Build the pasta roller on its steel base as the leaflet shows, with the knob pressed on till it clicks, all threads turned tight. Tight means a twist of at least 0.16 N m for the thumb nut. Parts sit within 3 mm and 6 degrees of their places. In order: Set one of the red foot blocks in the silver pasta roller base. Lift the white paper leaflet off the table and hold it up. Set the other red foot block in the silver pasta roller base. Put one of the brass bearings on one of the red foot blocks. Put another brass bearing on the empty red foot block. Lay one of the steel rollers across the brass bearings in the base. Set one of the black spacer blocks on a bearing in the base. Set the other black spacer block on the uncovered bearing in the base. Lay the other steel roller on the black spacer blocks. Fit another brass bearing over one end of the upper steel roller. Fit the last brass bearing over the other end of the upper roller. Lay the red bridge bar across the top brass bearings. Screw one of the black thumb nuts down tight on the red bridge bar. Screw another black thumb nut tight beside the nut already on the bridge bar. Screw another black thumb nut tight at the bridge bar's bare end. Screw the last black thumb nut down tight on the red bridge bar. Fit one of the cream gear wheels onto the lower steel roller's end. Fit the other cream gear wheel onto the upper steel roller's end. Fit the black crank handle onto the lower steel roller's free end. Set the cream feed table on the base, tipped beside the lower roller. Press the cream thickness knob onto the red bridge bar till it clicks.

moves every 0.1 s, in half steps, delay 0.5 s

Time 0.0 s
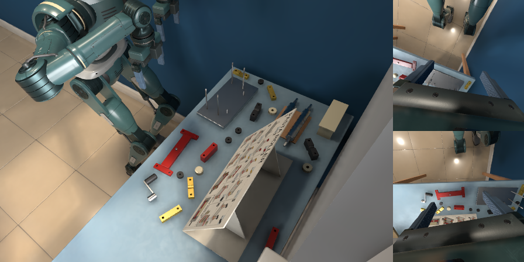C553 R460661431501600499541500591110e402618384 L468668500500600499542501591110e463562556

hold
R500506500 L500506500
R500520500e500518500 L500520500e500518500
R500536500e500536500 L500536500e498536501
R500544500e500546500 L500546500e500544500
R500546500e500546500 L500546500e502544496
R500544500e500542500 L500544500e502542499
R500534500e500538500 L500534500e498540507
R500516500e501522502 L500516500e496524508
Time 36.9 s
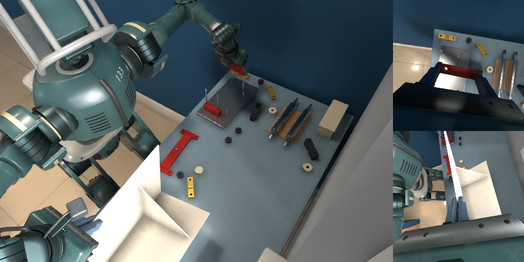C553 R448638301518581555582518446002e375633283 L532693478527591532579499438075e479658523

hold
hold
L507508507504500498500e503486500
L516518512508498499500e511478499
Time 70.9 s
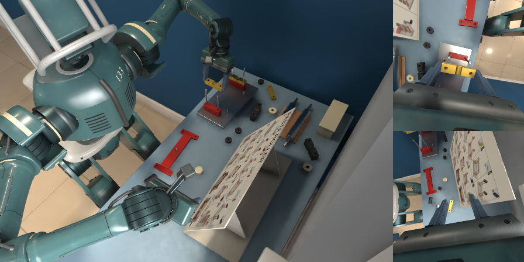C553 R490667328528582549584504445050e403636283 L510694452487598483421500561075e478648525

L496516496
L499514499
L500512497
L500508497
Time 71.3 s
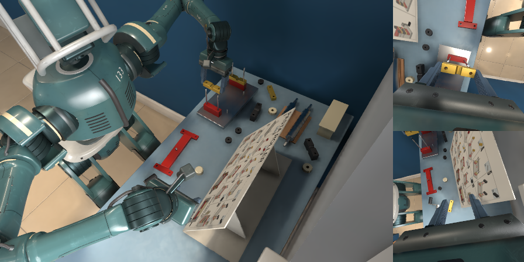C553 R490667328528582549584504445050e403635283 L507696448487598487421498561075e482648523

hold
L500500497
hold
hold
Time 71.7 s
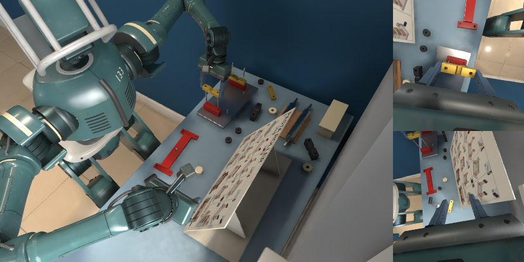C553 R490667328528582549584504445050e403635283 L507699448487598487421498561075e482647523

L500504497
L500510497
L501514496
L500518497
L500530497494498498500
L500544500489498498500
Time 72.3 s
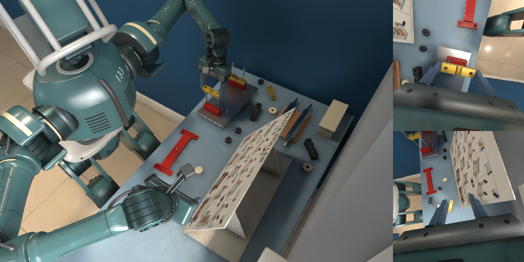C553 R490667328528582549584504445050e403636283 L507700448487598488421497561075e483647523

L500554500
L499560499
L499552499
L499538499
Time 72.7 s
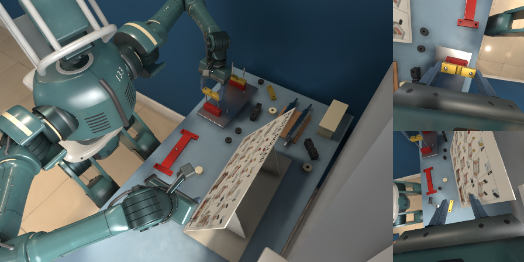C553 R490667328528582549584504445050e403636283 L507706448488598485421500561076e482647523

L499518499
hold
L499502499
hold
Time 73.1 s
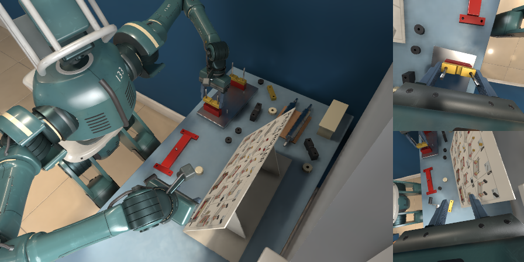C553 R490667328528583549584504445050e403636283 L507717448488598483420501561075e482646523

L499502499500500500511
hold
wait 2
L501496501e495506506
L506474505
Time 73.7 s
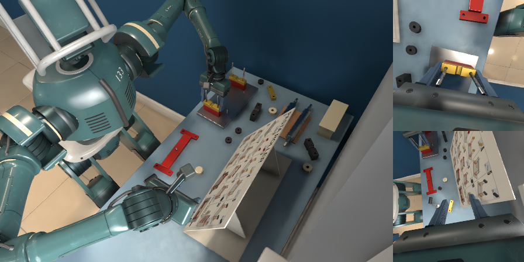C553 R490667328528582549584504445050e403635283 L507719448488598483420501561078e483646523

L513452512500500500490
L537450525501500499500
L567460533505500497487
L591480522507500495500
